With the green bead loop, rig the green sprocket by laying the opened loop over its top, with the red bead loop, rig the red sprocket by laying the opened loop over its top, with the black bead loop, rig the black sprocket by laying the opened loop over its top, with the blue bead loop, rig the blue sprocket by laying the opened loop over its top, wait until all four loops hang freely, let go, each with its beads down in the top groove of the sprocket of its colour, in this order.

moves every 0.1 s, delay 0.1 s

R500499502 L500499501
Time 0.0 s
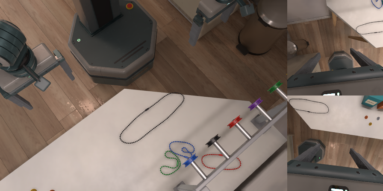C572 R436678312500600500422500437128e360592347 L554688366500600500422500437128e597627439

hold
R499499500
R497498498499501499500 L500499502
R494498496499502499500
R491498494498503498500
R489498492498503498500e491505504
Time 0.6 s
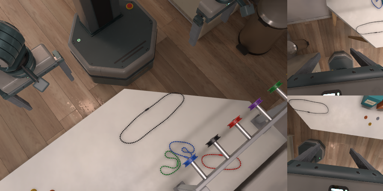C572 R435678311501600500422500438128e359592347 L554688366500600500422500437128e597626439

R486499489497504498500e489506505
R484499487497505497500e487507506
R482500485497505497500e484511507
R480501484497506496500e482515507
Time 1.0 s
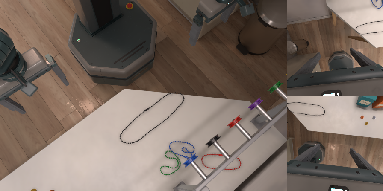C572 R431678308503600497419501441128e355595349 L554688366500600500422500437128e597626439

R479503483496506496500e480518508
R478505482496507495500e479521508
R477507482496507495500e479523508
R477509481496507494500e480525508
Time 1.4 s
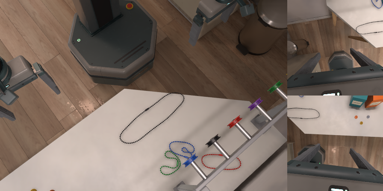C572 R425679302508599494416503446128e348601352 L554688366500600500422500437128e597627439

R478512481497507494500e480530507
R480514481497506494500
R483517481497506494500
R487520482497505494500e487538502
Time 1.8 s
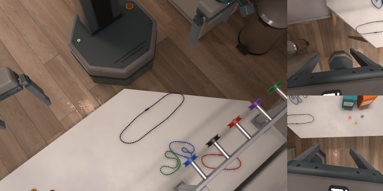C572 R418683296514598489412507453128e341610354 L554688366500600500422500437128e597627439

R491523483497505494500e490541500
R496525483497504494500e493544498
R501527484497503494500e497547495
R507528484498502494500e501549493
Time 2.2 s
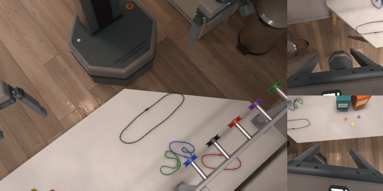C572 R415690290520597486410513457128e337622355 L554688366500600500422500437128e597627440

R514528484498501494500e505552490
R521528484498500494500e510552486
R527527484497499495500e515551485
R534525484497498495500e521548482
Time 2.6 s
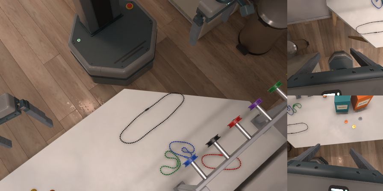C572 R417698285526595484411517459128e337636353 L554688366500600500422500437128e597626440

R541523484496496496500e526544479
R547519484496495496500e530537477
R551515485495494497500e535533475
R554511486495494497500e537529475
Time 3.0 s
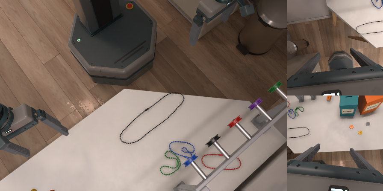C572 R429707279532593482413521455128e344650347 L554688366500600500422500437128e597627440

R556508489495493498500e539524475
R556504491495493499500e541519475
R556501494496493501500e543515475
R555498497496493502500e544509475
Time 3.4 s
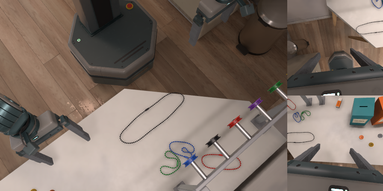C572 R446711274535591480417521448128e355657340 L554688366500600500422500437128e597626440

R553495499497493503500e544505476
R551492501497493503500e543499477
R548489502497493503500e542497479
R545487502496494504500e541495481
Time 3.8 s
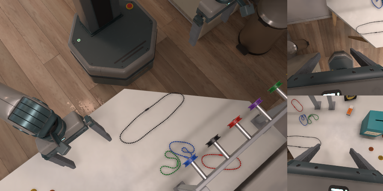C572 R461710273535592480420517442128e368659332 L554688366500600500422500437128e597626439

R541485502496494504500e540492482
R538485502496495505500e538491484
R534484501496495504500e535490486
R531484501496495504500e532489488
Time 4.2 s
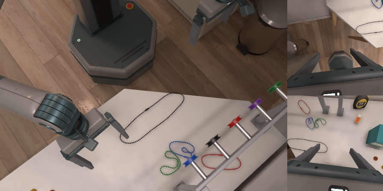C572 R476707273532593479424511436128e380657327 L554688366500600500422500437128e597626439

R527484501496496504500e529490490
R524485502496496504500e527489491
R520486501496497503500e522491493
R516488501496498503500e519490494
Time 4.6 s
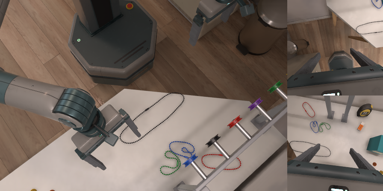C572 R485702273529593477427505432128e389654323 L554688366500600500422500437128e597626439

R513490501497498502500
R510492501
R506494501
hold
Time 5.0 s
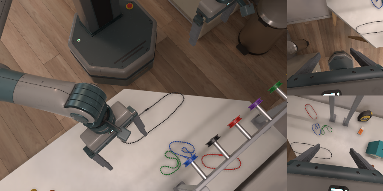C572 R490699273527593474429501430128e394651322 L554688366500600500422500437128e597626439

R502497502499500500500
hold
hold
hold
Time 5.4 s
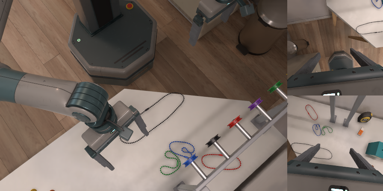C572 R490699273527593474429500430128e394651322 L554688366500600500422500437128e597626439

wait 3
R500497502
hold
hold
R500498502
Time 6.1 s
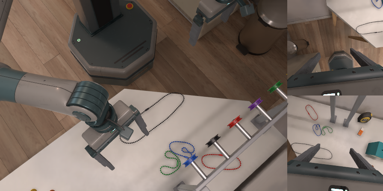C572 R491698273527593473429500430128e394650322 L554688366500600500422500437128e597626439

hold
hold
R505501499500500500460
R511504496500500500460
R522509490500500500460
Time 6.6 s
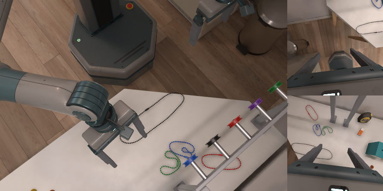C572 R491698273527593473429500430095e395650322 L554688366500600500422500437128e597626439

R532515484500500500460
R542521478500500500460
R548526475499500501469
R546531475
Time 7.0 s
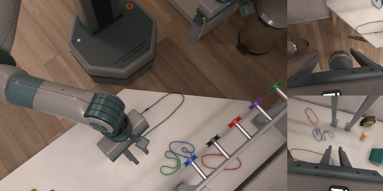C572 R501704268527593474429501430018e404652320 L554688366500600500422500437128e597626439

R541535478499500500500
R529536483
R519536488
R511530493
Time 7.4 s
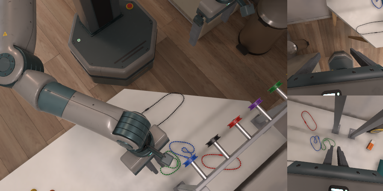C572 R513714260526593474429501430017e421656320 L554688366500600500422500437128e597626439

R506522496
R503512498
hold
hold
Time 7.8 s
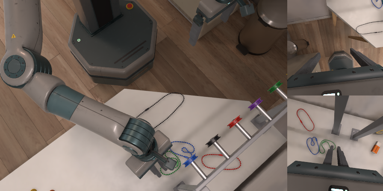C572 R515722259526593474429500430017e425660321 L554688366500600500422500437128e597626439

hold
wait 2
R501500500
R502502499
R503503498
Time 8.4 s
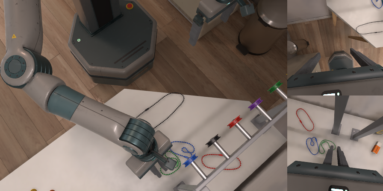C572 R516722258526593474429500430017e425660321 L554688366500600500422500437128e597626439

R503504498
R504504497
R504504498
R504504497
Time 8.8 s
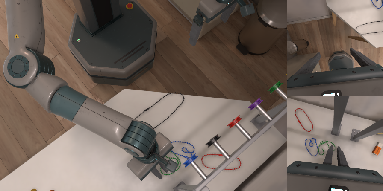C572 R516724257526593474429500430017e427660322 L554688366500600500422500437128e597626439

R503504498
R502504499
R501505500
R500505501
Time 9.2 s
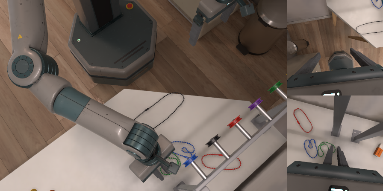C572 R518725256526593474429500430017e429661322 L554688366500600500422500437128e597626439

R500504501
hold
R500499501
hold
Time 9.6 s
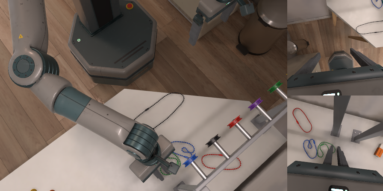C572 R518726256527593473429500430017e429661322 L554688367500600500422500438128e597626439

hold
hold
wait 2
R500499502499500500490
hold
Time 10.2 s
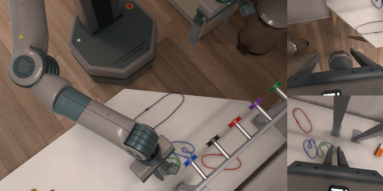C572 R518726256526593474429500430017e429661322 L554688366500600500422500437128e597626439

R500499502
R500499501500500500497
hold
R499499501500500500506
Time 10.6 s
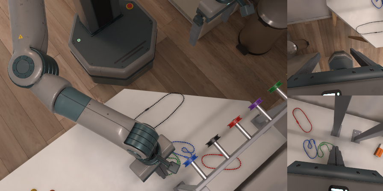C572 R518726256526593473429500430001e429661322 L554688366500600500422500437128e597626439

hold
hold
R500499501500500500497
hold
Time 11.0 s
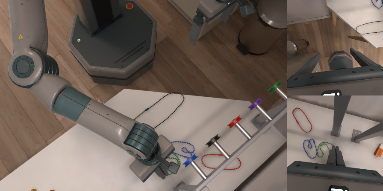C572 R518726256526593473429500430004e429661322 L554688366500600500422500437128e597626439

R500499501500500500505
R500499501500500500506
hold
hold
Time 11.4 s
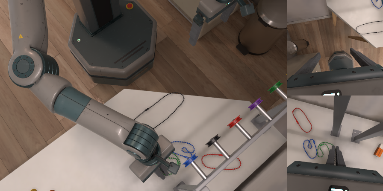C572 R518726256526593473429500430005e429661322 L554688366500600500422500437128e597626439

R500499502500500500497
hold
R500499502500500500506
hold
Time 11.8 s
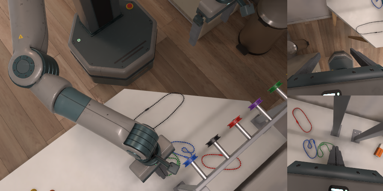C572 R518726256526593473429500430001e429661322 L554688366500600500422500437128e597626439

hold
R500499501500500500497
hold
R500499501500500500509
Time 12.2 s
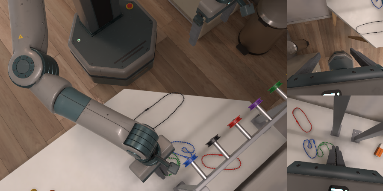C572 R518726256526593474429500430001e429661322 L554688366500600500422500437128e597626439

hold
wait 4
R500499501499500500493
hold
hold
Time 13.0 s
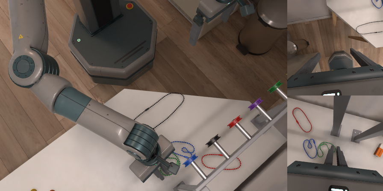C572 R518726256526593474429500430013e429661322 L554688366500600500422500437128e597626439

hold
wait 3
R501495504500502499500
R501491506501503499500
R503483511501506498500
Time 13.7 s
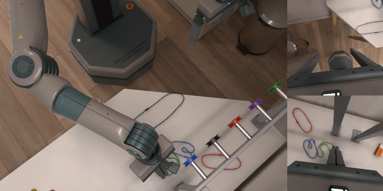C572 R518726257526593473428500430003e429661322 L554688366500600500422500437128e597626439

R504475516501509497500
R505466523501513495500
R506457527501516494500
R506448528502520493500
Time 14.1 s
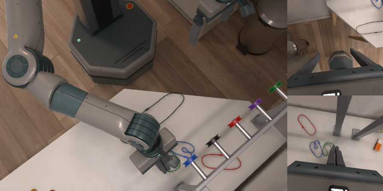C572 R519719261527592471422503438003e426659321 L554688366500600500422500437128e597626439

R506440528503522492500
R506435526503524492500
R505433523503524492500
R507431521503524492500
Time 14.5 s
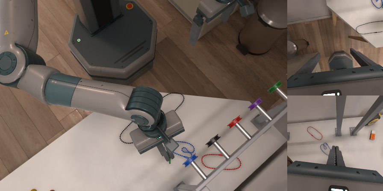C572 R521701269527590467410512458003e423654320 L554688366500600500422500437128e597626439

R510432520503524492500
R515433522503524491500
R520435526502525491500
R526439532502525492500e539475504
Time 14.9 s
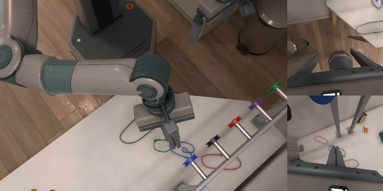C572 R523682274526589463404520480003e426646319 L554688366500600500422500437128e597626439

R531442536502525492500e546476506
R535444540502524492500e551476510
R537444542502524491500e553472513
R537445544502524491500e549459515
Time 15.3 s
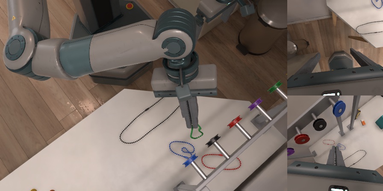C572 R534662286524588458405530510003e438638321 L554688366500600500422500437128e597626439

R537446544503525491500e546444519
R537446542503525492500e542435523
R537449540502525492500e542436528
R537454531502524491500e544444531
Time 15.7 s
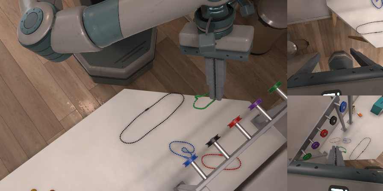C572 R545646299520587455414538535003e452622326 L554688366500600500422500437128e597626439

R537460522502524491500
R534468510502523491500
R532476502502521492500
R527484494501518493500
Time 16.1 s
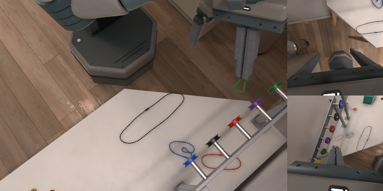C572 R557634305516587452430544557003e466607336 L554688367500600500422500437128e597626439

R522491489501515494500
R515495487500511496500
R510497489500507497500
R505498493
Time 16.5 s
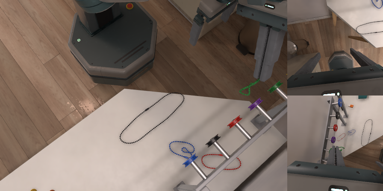C572 R564631302512587452443546568003e476604344 L554688367500600500422500437128e597626439

R502499496
R500499499499501499500
hold
hold
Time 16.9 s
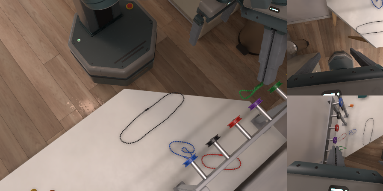C572 R565631300512586451445547569003e478603345 L554688367500600500422500437128e597626439

hold
hold
hold
hold
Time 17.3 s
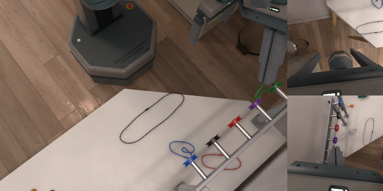C572 R565631300512586451445547569003e478603345 L554688367500600500422500437128e597626439

R497500501
hold
hold
hold
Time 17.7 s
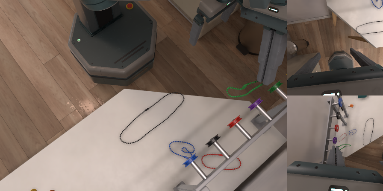C572 R565631300512586451445547569003e478604345 L554688367500600500422500437128e597626439

R499499501
hold
hold
hold
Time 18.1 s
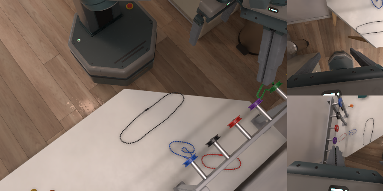C572 R565631300512586451445547569003e478604345 L554688366500600500422500437128e597626439

hold
hold
hold
hold
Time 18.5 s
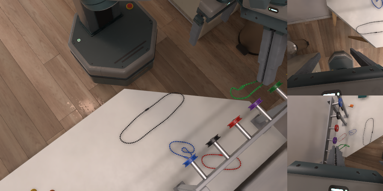C572 R565631300512586451445547569003e478604345 L554688366500600500422500437128e597626439

hold
hold
hold
hold
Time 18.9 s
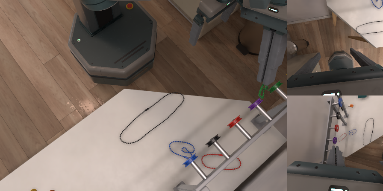C572 R565631300512586451445547569003e478604345 L554688366500600500422500437128e597626439

hold
hold
hold
hold
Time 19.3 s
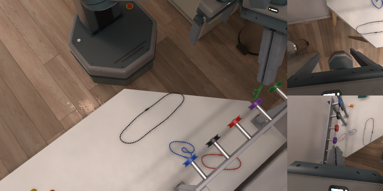C572 R565631300512586451445547569003e478604345 L554688366500600500422500437128e597626439

hold
hold
hold
hold
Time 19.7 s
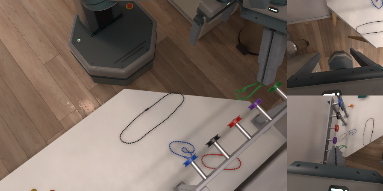C572 R565631300512586451445547569003e478604345 L554688366500600500422500437128e597626439

hold
hold
hold
hold
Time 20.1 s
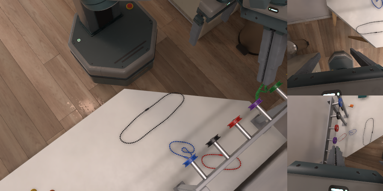C572 R565631300512586451445547569003e478604345 L554688366500600500422500437128e597626439

hold
hold
hold
hold
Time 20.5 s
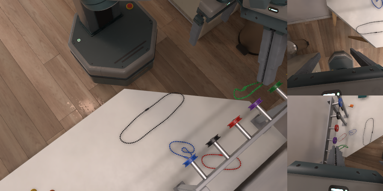C572 R565631300512586451445547569003e478604345 L554688366500600500422500437128e597626439

hold
hold
hold
hold
